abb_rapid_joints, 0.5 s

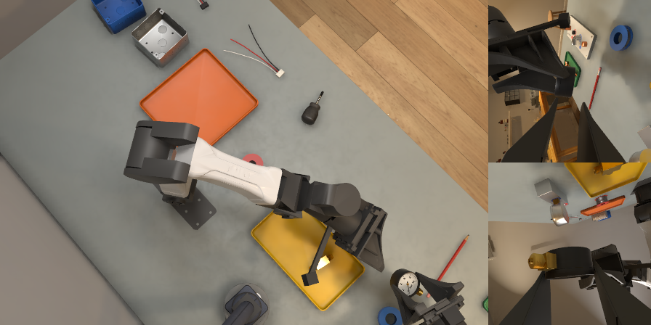R joints -6 -29 136 50 21 -61, 265 -176 955, 23 91 -33, -96 28 9, 51. L joints 55 -5 132 -14 75 75, 242 -104 969, 30 -88 -38, 2 40 -91, 28. Camera 40 53 1970, 15 16 -98, 74 -68 0
T_ROB_R: MoveAbsJ [-6.0,-28.6,135.8,50.4,21.2,-60.7], vmax, fine, tool0;
T_ROB_R: g_MoveTo 51.3;
T_ROB_L: MoveAbsJ [54.7,-4.7,131.7,-13.9,75.0,74.8], vmax, fine, tool0;
T_ROB_L: g_MoveTo 28.2;

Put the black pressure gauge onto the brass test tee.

T_ROB_R: g_MoveTo 41.3;
T_ROB_L: MoveAbsJ [56.3,4.3,126.1,-18.5,76.7,78.1], vmax, fine, tool0;
T_ROB_L: g_MoveTo 55.9;
